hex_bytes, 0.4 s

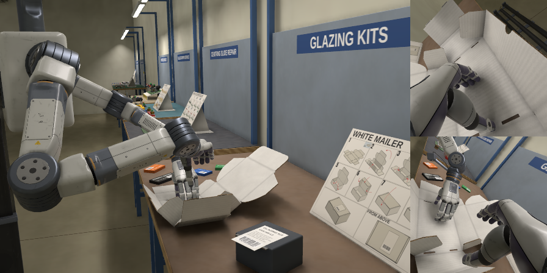R -38 300 1071, 8 91 41, 21 -42 88, 80, tips 15 0 125, 20 94 127, 4 94 126, -12 95 121, -28 95 107. L -95 464 1287, 1 100 -1, -32 2 95, 82, tips 15 5 124, 21 -92 126, 4 -92 124, -12 -96 122, -28 -96 107. Base. Camera 480, -1 18 98, 100 3 0

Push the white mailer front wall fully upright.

A178B895CB117829054638008187F98007AB8008017BC7FD8017AF8008057C68168008008008008008002CB800800800800800800800800800800800800800800800800800800
